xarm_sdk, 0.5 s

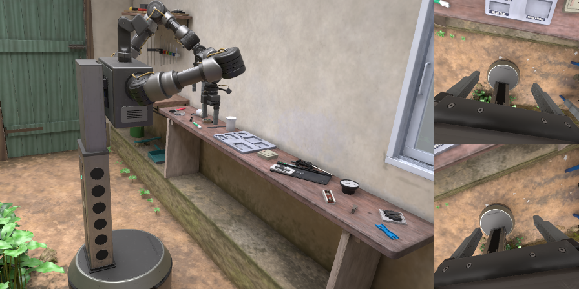R 385 -245 1068, 0 0 -100, 0 -100 0, 110. L 454 49 1137, 0 0 -100, 0 -100 0, 110. Base. Camera -341 -1711 1516, 44 83 -33, 89 -45 6
right.set_servo_cartesian([385.2, -245.4, 1067.9, -179.9, -0.2, -0.3])
right.set_gripper_position(850)
left.set_servo_cartesian([453.9, 49.5, 1137.2, -179.9, 0.0, 0.0])
left.set_gripper_position(850)
base.move(0.0, 0.0, 0.0)

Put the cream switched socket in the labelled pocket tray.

right.set_servo_cartesian([386.0, -242.4, 1068.3, -180.0, -0.1, -0.3])
left.set_servo_cartesian([454.4, 51.9, 1137.1, -180.0, 0.0, 0.0])
base.move(0.1, 0.0, 12.4)
